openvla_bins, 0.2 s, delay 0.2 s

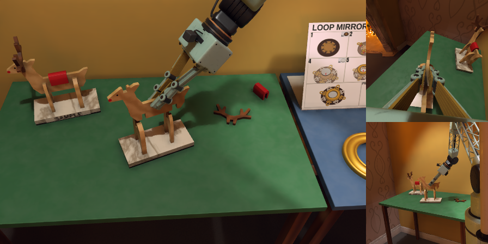R -72 -63 958, -65 69 32, -41 -67 61, 9. Camera 856, 1 -68 -73

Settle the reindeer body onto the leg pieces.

128 128 128 128 128 128 1
